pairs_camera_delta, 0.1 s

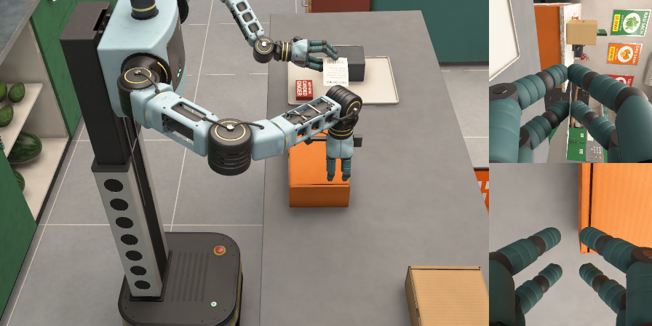R 235 24 1508, 5 73 69, 6 -69 72, 15, tips 18 -16 131, 19 16 131, -19 16 131, -19 -16 131. L 280 -336 1869, 100 9 0, 6 -72 -69, 0, tips 19 4 131, 19 -9 131, -19 -7 131, -19 6 131. Base. Camera 2070, -5 -73 -68

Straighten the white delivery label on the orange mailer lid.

R: position x=+0 y=+0 z=+0 rotation rx=-0.1 ry=+0.0 rz=+0.0 grip=+1 thumb thumb_x=+0 thumb_y=+0 thumb_z=+0 index index_x=+0 index_y=+1 index_z=+0 middle middle_x=+0 middle_y=+0 middle_z=+0 ring ring_x=+0 ring_y=-1 ring_z=+0 | L: position x=-17 y=+45 z=-46 rotation rx=-0.2 ry=+0.6 rz=-0.7 thumb thumb_x=+0 thumb_y=-2 thumb_z=-1 index index_x=+0 index_y=+3 index_z=-2 middle middle_x=+0 middle_y=+4 middle_z=-2 ring ring_x=+0 ring_y=-5 ring_z=-2 | base forward=+0 left=+0 turn_left=+0.0
